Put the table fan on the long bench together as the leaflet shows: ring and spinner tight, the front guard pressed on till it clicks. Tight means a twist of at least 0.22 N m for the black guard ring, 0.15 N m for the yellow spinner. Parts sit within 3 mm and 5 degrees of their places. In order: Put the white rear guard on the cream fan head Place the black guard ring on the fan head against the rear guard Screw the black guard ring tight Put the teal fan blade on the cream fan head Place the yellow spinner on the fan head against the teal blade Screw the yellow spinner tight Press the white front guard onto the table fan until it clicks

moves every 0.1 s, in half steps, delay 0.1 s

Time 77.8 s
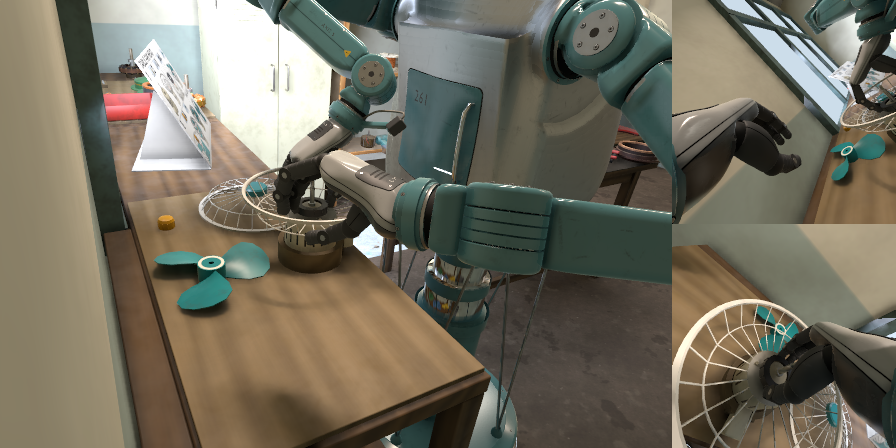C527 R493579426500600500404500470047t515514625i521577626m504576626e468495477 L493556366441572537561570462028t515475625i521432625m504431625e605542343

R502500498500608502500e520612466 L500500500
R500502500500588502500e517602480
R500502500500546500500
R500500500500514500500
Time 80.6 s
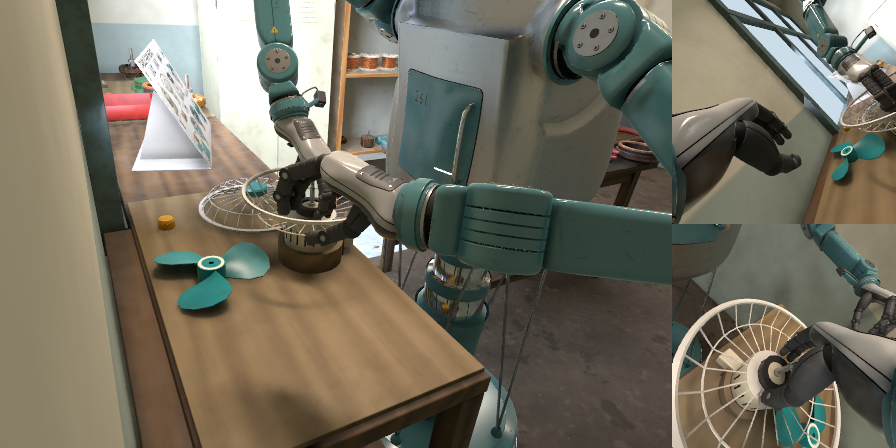C527 R493578426500600499558500419062t515508624i521585626m504585626e470474488 L493556366441572537561570462028t515475625i521432625m504431625e605542343

R500500500502398500500e494542469
R500500500502388500500e484566470
R498502502500388500500e484578469 Le498500500
R498502502500388500500e491588463
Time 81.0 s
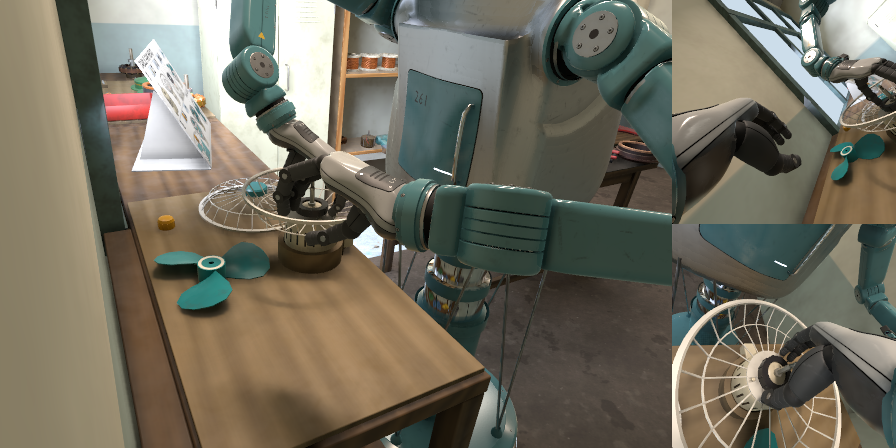C527 R493578427500600499598499478062t515508624i521585626m504586626e469482483 L493556366441572537561570462028t515475625i521432625m504431625e605542343

R500500500500388502500e502588457
R500500498500388502500e515580450
R500500498500388500500e525568450
R502502500500386500500e528566454
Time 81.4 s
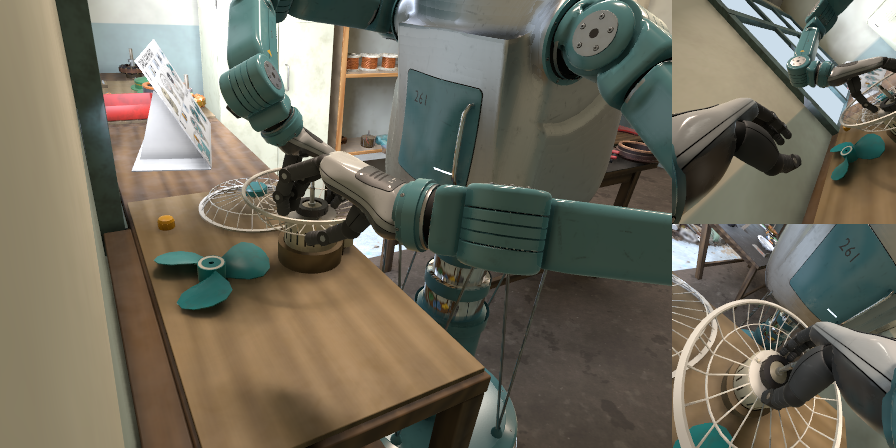C527 R493579427500600500583500556062t515508624i521585626m504586626e469499474 L493557366441572537561569462028t515475625i521432625m504431625e605542343

R502500500500408500500e522552467
R502500498500450500500
hold
hold
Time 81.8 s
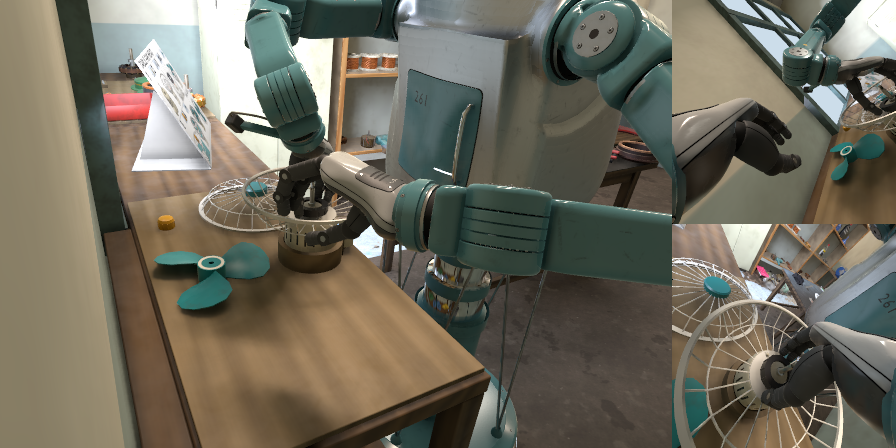C527 R492579427500600500543500590062t515508624i521585626m504586626e473510468 L493556366441572537561570462028t515475625i521432625m504431625e605542343

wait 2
Rt500503501i500498500m501497500
Rt500506501i500496500m501495500
Rt500505500i500496500m500495500
Rt500504500i500495500m500495500
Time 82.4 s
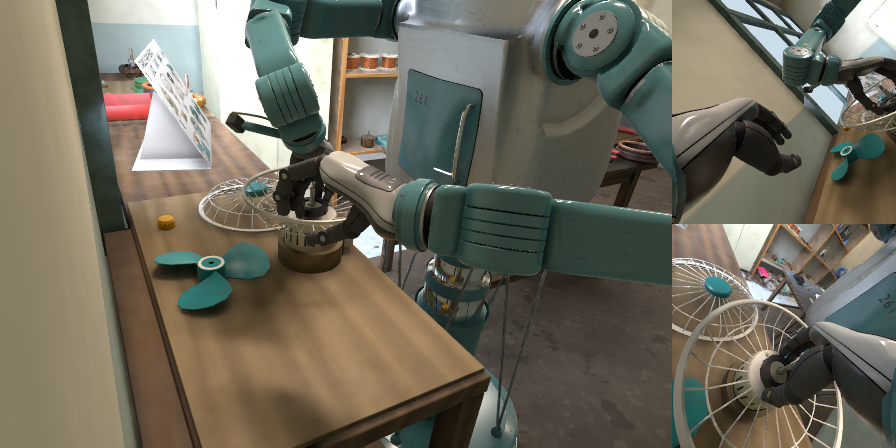C527 R493579427500600500543500590055t515512625i521583626m504582626e473509467 L493556366441572537561570462028t515475625i521432625m504431625e605542343

Rt500503500i500495500m500494500
Rt500504500i500495500m500494500
Rt500501500i500499500m500499500
R500500500t500507499i500496499m500498499
Rt501512498i500493499m500497498
Rt501513498i499492499m500495498
Rt501514498i499490499m500494499
Re503488495
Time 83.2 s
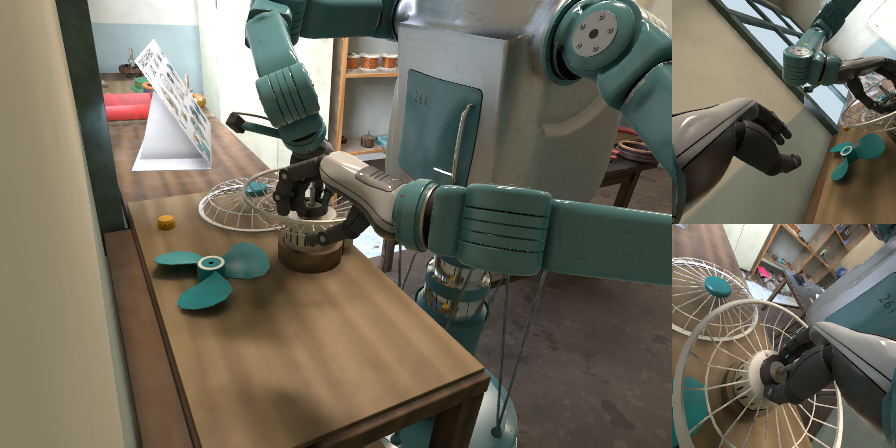C527 R493579427500600500543500590048t515515624i521579625m504578625e473509467 L493556366441572537561570462028t515475625i521432625m504431625e605542343

Re508470490
Ri500491499e513460485
R500500500500502500500e514460489
R500500500500534500500e489498514
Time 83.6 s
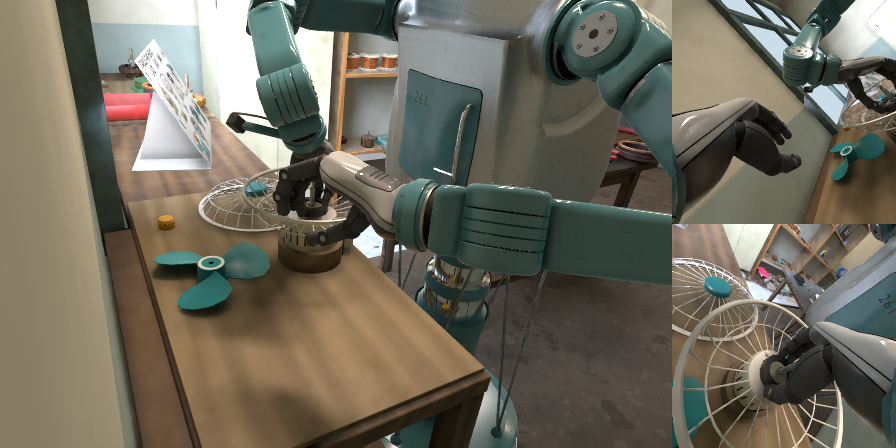C527 R493579427500600500543500590047t515515624i521578625m504578625e474504466 L493556366441572537561570462028t515475625i521432625m504431625e605542343

R502500500500576500500e457542551
R500500500500602500500e445544572
R500500500500606500500
R500500500500606500500
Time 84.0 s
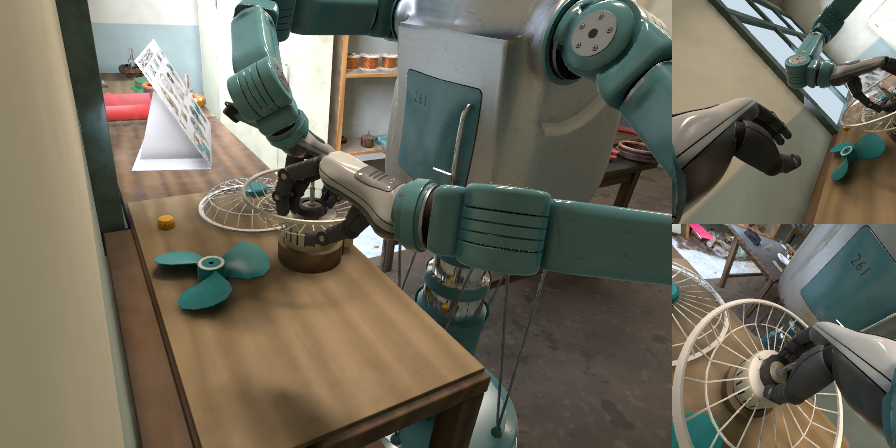C527 R493579427500600500584500554047t515515624i522578626m504578626e468508474 L493556366441572537561570462028t515475625i521432625m504431625e605542343

R500500500500608500500
R500500500498608500500
R500500500498606500500
R500500500500606498500
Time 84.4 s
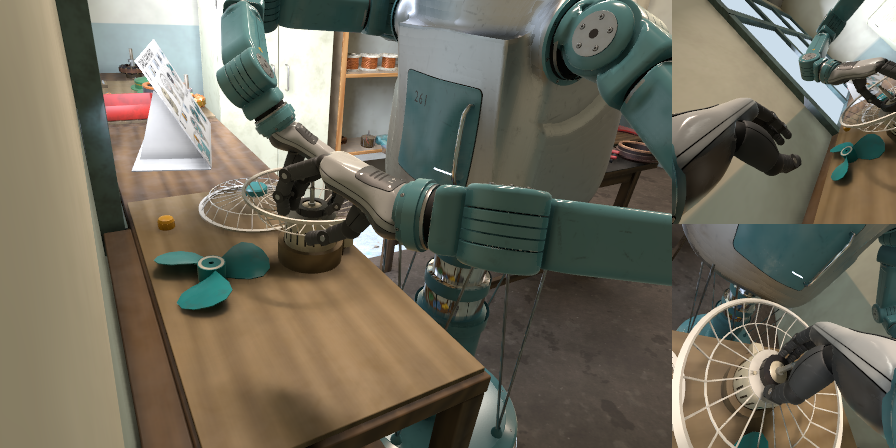C527 R493579427499600500598501479047t516515624i522578626m504578626e460506491 L493556366441572537561570462028t515475625i521432625m504431625e605542343

R500500498500606498500e499422545
R502500498500600500500
R506500497500590500500
R504498497498574498500e580364417
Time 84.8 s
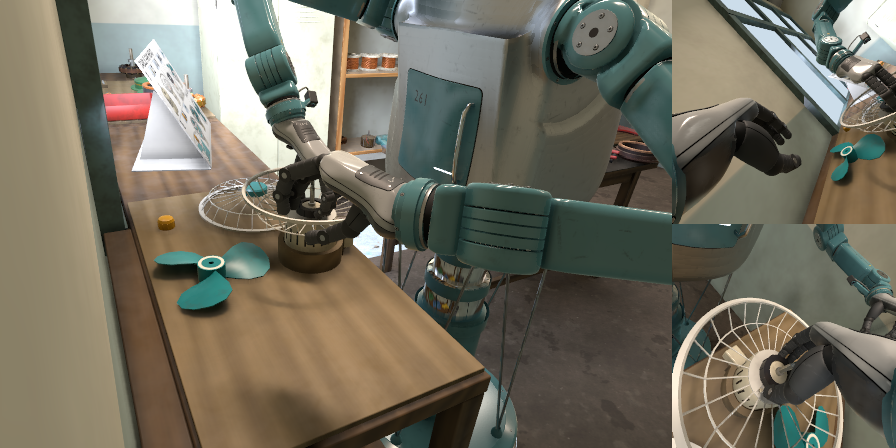C527 R493579427499600501558501419047t515515624i522577625m504577625e460491500 L493556366441572537561570462028t515475625i521432625m504431625e605542343

R500498498498550498500e560418442
R496498499500532502500e528472474
R496498501500520502500
R498500498500518502500
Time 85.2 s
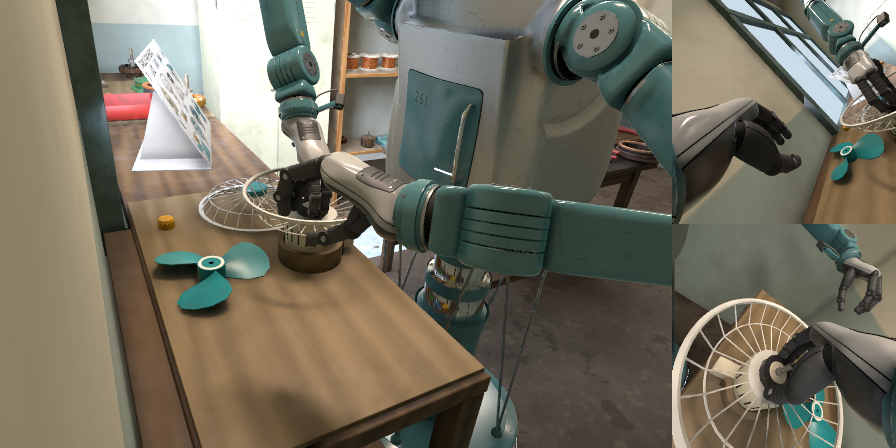C527 R493579427500600500528500404047t515515624i522577626m504577626e471473489 L493556366441572537561570462028t515475625i521432625m504431625e605542343

R500500498500518500500e509490492
R500498500500518500500
R500500500500518500500e505496495
R500500498500518500500
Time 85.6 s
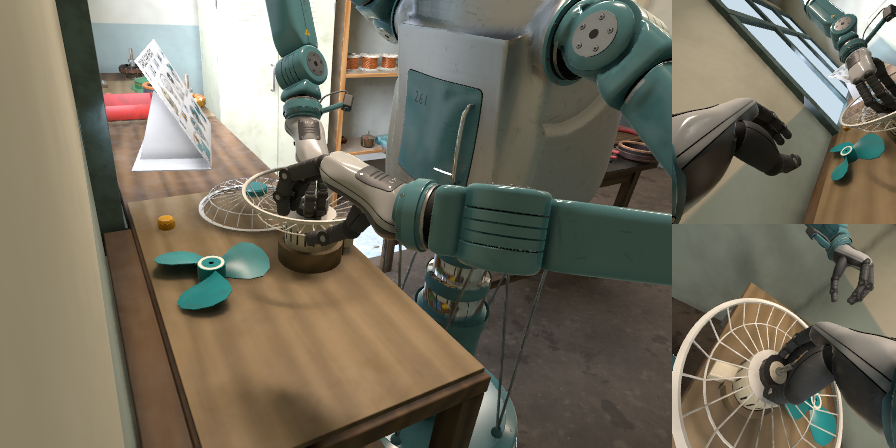C527 R493579427500600500515500401047t515515624i522578626m504577626e473471487 L493556366441572537561570462028t515475625i521432625m504431625e605542343

R500500500500518500500
R500500500500518500500
R500500498500522500500e505496493
R500498498500548500500e508500486
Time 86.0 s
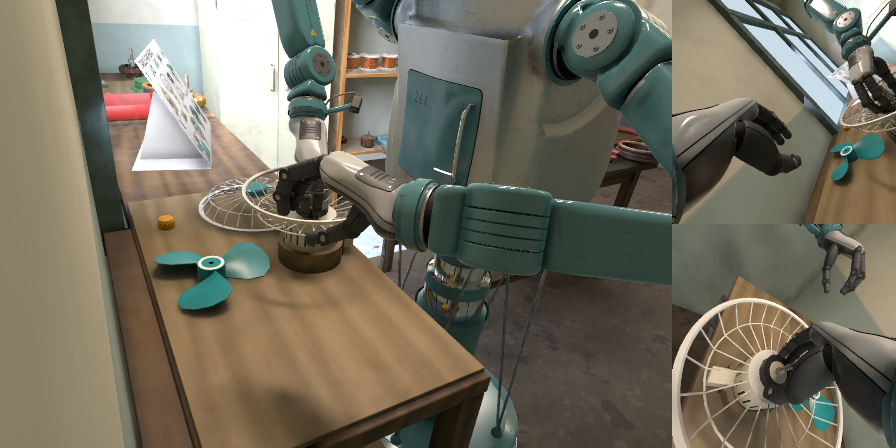C527 R493579427500600500502500400047t515515624i522577626m504577626e474470485 L493556366441572537561570462028t515475625i521432625m504431625e605542343

R499498496500580500500e499518482
R499500496500602500500e482546481
R498500498500606500500e468578482
R498500500500606500500e465606478
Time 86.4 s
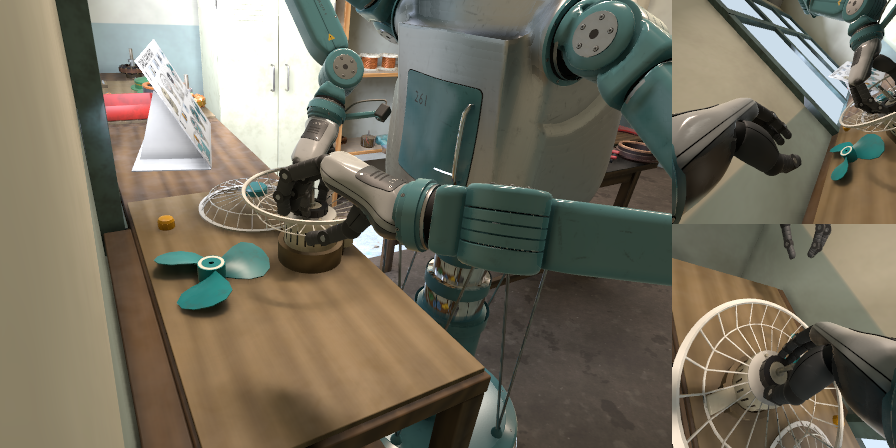C527 R493579426500600500446500416047t515514624i522577626m504577626e473474482 L493556366441572537561570462028t515475625i521432625m504431625e605542343

R500500500500608500500e472628471
R500500500500608500500e491620463
R500500500502606500500
R500500500500606502500e521592459
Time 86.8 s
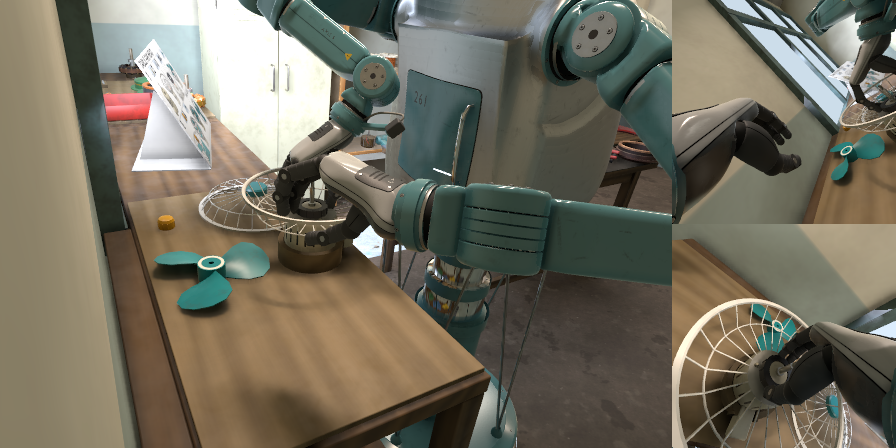C527 R493579426501600500402501478047t515514624i522577626m504577626e467498476 L493556366441572537561569462028t515475625i521432625m504431625e605542342

R500500500500604502500e517612474
R500500502500572500500
hold
R500500500500504502500
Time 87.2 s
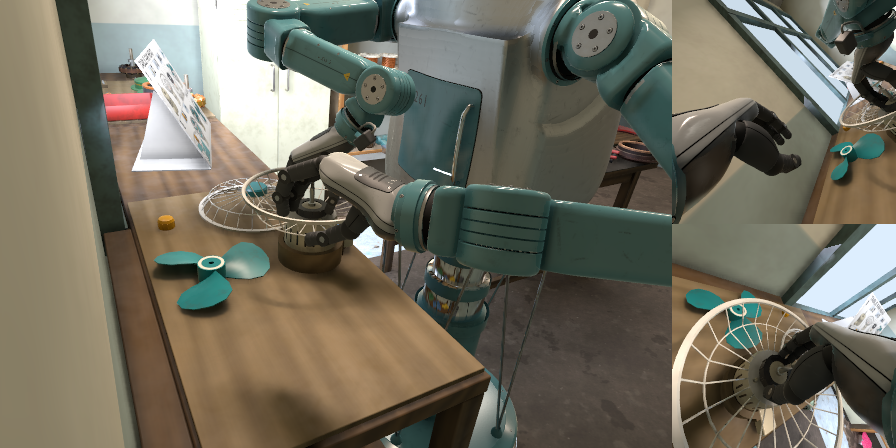C527 R493579426501600500408501538047t515515624i522577626m504577626e471516470 L493557366441572537561569462028t515475625i521432625m504431625e605542343

hold
R500500500500500500500
Rt501513498i499493499m501496499
R500498500500496500500t500505500i499497500m500498500
R500498500500490500500t500499500i500501500m500501500
